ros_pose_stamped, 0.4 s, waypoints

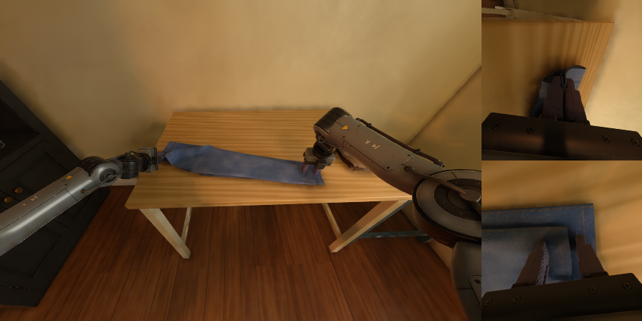R 709 -277 819, 18 -1 -98, -5 -100 0, 42. L 766 382 833, 85 -4 -53, 53 -2 85, 7. Base. Head 2 45. Camera 241 3 1334, 71 2 -71, 3 -100 0
right_pose: {position: {x: 0.7092, y: -0.2766, z: 0.8191}, orientation: {x: 0.996, y: -0.025, z: 0.089, w: 0.001}}
right_gripper: {position: 0.0421}
left_pose: {position: {x: 0.7660, y: 0.3816, z: 0.8333}, orientation: {x: 0.634, y: 0.604, z: 0.333, w: 0.351}}
left_gripper: {position: 0.0068}
base: {forward: 0.0000, left: 0.0000, turn_left: 0.000}
head: {pan: 0.034, tilt: 0.785}

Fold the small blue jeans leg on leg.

right_pose: {position: {x: 0.7092, y: -0.2707, z: 0.8180}, orientation: {x: 0.996, y: -0.025, z: 0.089, w: 0.000}}
right_gripper: {position: 0.0348}
left_pose: {position: {x: 0.7658, y: 0.3817, z: 0.8333}, orientation: {x: 0.634, y: 0.604, z: 0.333, w: 0.351}}
left_gripper: {position: 0.0042}
base: {forward: 0.0000, left: 0.0003, turn_left: 0.000}
head: {pan: 0.032, tilt: 0.785}
